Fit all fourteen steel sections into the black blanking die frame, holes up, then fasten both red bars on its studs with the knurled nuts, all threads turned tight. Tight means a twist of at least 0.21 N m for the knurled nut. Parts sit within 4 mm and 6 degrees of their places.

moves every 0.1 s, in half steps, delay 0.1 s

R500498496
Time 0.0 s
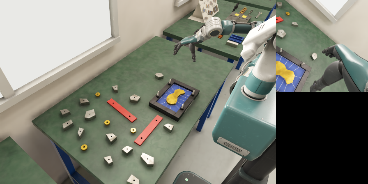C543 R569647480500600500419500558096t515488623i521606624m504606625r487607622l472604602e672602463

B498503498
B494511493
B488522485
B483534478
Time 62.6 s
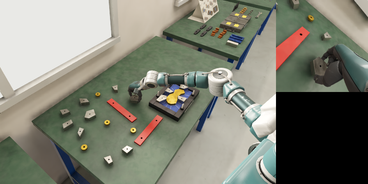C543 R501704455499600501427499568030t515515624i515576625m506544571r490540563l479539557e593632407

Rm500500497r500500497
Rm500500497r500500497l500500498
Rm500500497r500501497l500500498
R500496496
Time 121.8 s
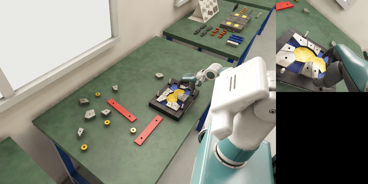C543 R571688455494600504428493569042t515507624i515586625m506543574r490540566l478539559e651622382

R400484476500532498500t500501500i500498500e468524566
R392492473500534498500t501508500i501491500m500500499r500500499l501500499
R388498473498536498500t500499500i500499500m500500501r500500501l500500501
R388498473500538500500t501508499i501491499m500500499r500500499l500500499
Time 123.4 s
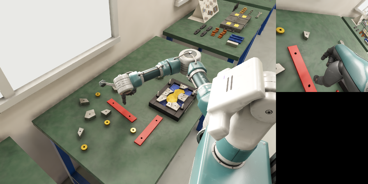C543 R486685434500600501519499598033t515513624i515580625m506543575r490540567l479539560e559625433

R404538472498534500500e373490456
R414544475500530502500
R439542480500522502500
R461524488500514502500
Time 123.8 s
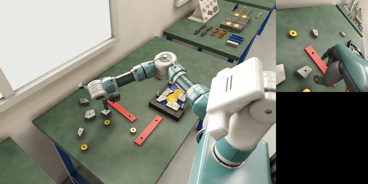C543 R465692428501600500542500591033t515513624i515580625m506543575r490540567l479539560e533626424

R484510495
hold
R502498498
hold
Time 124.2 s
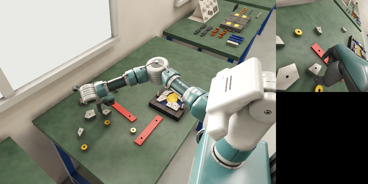C543 R460696427500600499548501588033t515513624i515580625m506543575r490540567l479539560e527628420

hold
hold
R504498498
hold
hold
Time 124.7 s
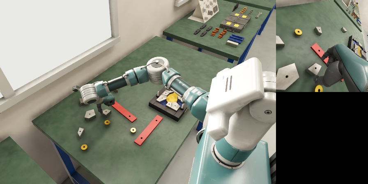C543 R460696427500600499548501588033t515513624i515580625m506543575r490540567l479539560e527628420

hold
R502506498
R502516498500502500500
R502530498
R502536498
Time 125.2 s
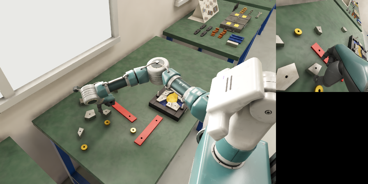C543 R461697427500600499548501588033t515513624i515580625m506543575r490540567l479539560e527629420

R502534496
R502522496
R502512496
hold
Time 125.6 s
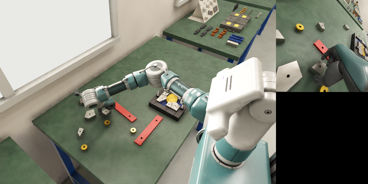C543 R461704427500600499548501587033t515513624i515580625m506543575r490540567l479539560e527633420

hold
Rt500503500i500497500
Rt500505500i500495500
Rt500505500i500495500
Rt500504500i500495500
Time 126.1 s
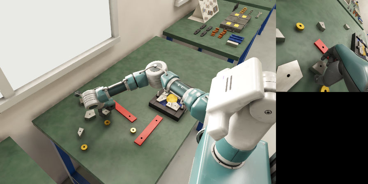C543 R461704427500600499548501587029t515516624i515577626m506543575r490540567l479539560e526633420

Rt500504500i500495500
Rt500504500i500495500
Rt500504500i500499500
Rt500504500
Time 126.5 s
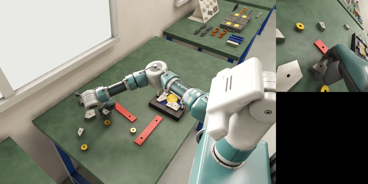C543 R461704427500600499548501587022t515521624i515572626m506543575r490540567l479539560e526633420

Rt500501500i500497500
Rt500507499i500489498m500500498r500500498l500500499
Rt501515496i502481495m500500497r500500497l501500497
Rt502520494i503478493m500500497r500500497
Rm500500497r500500497l501501497
Rt501521494i502479494m500500497r500500497
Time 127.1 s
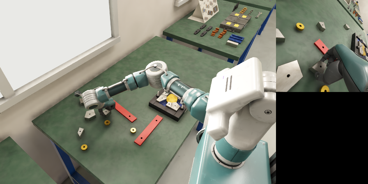C543 R461704427500600499548501587018t515523624i516570625m506543572r490540564l479539557e526633420

Rm500500497r500500497l500500498
Rm500500497r500500497l500500498
hold
R502496498m500500497r500501497l500501498
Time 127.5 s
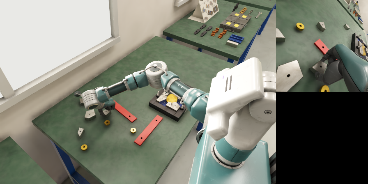C543 R461705427500600499548501588018t515523624i514570625m506543567r490540560l479540554e526633420

R502488498
R508476499502498500500m500500497l500501498
R522456501502490500500m500501498r500501498l500501498
R540438503502484500500e546462529
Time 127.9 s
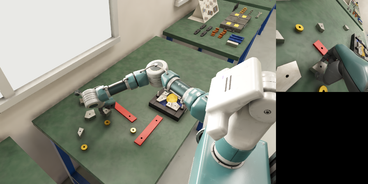C543 R461702427500600500547500588018t515523624i514570625m506543564r490541557l478541552e527632420

R565426506500474500500e575452541
R583426509500466498500m500501499r499502499
R595438510502462498500
R595452512502460498500
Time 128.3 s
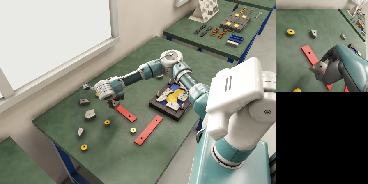C543 R476688429500600501528499596019t515523624i514570625m506545563r490543556l478542551e542624428

R595472510502460498500
R595488510502460498500
R597496510502460500500
R599498512502460500500
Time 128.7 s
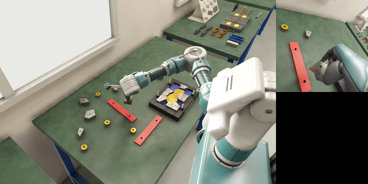C543 R495683432500600503500497600019t515523624i514570625m506545562r490543556l478542551e568622433

R599498512502460500500
R599498510502458500500
R599498510502458500500
R599496510502460500500
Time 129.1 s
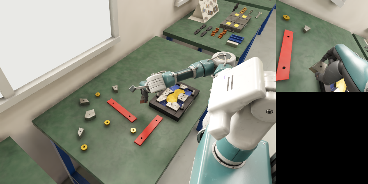C543 R516683435499600504470496595019t515523624i514570625m506545562r490543556l478542551e600625429

R597498512502460500500e650520404
R597498512502458502500
R599500510502458502500
R601500510502460500500
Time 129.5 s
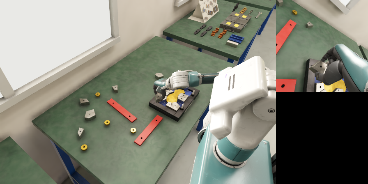C543 R535683438497600505444494582019t515523624i514570625m506545562r490543556l478542551e630629411

R599498512502460502500e581468387
R595498512502458502500
R587496511502462502500e541448419
R573496511502468502500e524462442
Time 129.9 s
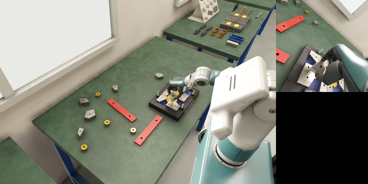C543 R556683440495600506423492563019t515523624i514570625m506545562r490543556l478542551e648622387

R551498509502478502500t500521495i504479494
R530498504500486500500
R510498499500492500500
hold
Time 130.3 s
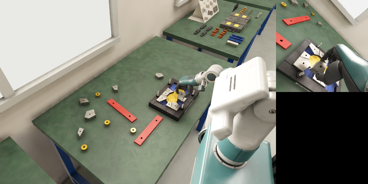C543 R566683442493600506415491551019t513523624i516569625m506545562r490543556l478542551e652617378

hold
Rt503521494
R498498498
hold
R500502496498506500500
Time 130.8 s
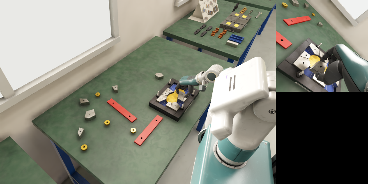C543 R566683442493600506414491551019t513523624i516570625m506545562r490543556l478542551e652618378

R502510494498514502500
R502526494498516502500t504521494
R500544496
R498548498
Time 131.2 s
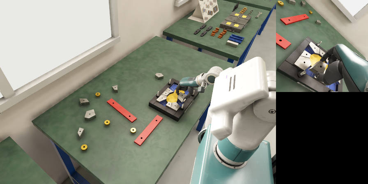C543 R566686441492600505418490557019t514523624i516570625m506545562r490543556l478542551e652617377

R498534500
R496520500
R492512501
R490510503
